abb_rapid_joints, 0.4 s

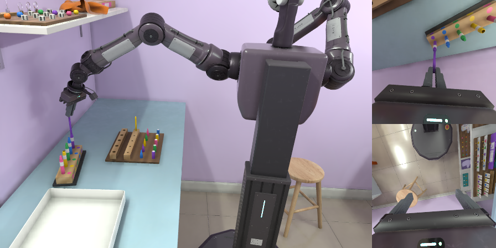R joints 144 2 -133 118 -32 33 -158, 375 -4 243, 0 0 -100, 0 100 0, 110. L joints 35 127 -104 69 -15 31 143, 4 862 220, 9 37 -92, -97 24 0, 6. Torso joints 770. Base. Camera -1087 207 730, 90 11 -42, 14 -99 5
T_ROB_R: MoveAbsJ [144.3,1.6,-132.5,117.7,-31.9,33.0,-157.7], vmax, fine, tool0;
T_ROB_R: g_MoveTo 110.0;
T_ROB_L: MoveAbsJ [34.7,126.9,-104.3,69.0,-14.7,31.3,142.7], vmax, fine, tool0;
T_ROB_L: g_MoveTo 6.4;
Set_torso [770.3];
Set_base [0.0,0.0,0.0];

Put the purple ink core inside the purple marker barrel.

T_ROB_R: MoveAbsJ [144.2,1.5,-132.5,117.7,-31.9,32.9,-157.7], vmax, fine, tool0;
T_ROB_L: MoveAbsJ [40.0,120.2,-112.5,65.9,-10.0,27.4,144.6], vmax, fine, tool0;
T_ROB_L: g_MoveTo 3.6;
Set_base [0.1,0.0,0.0];
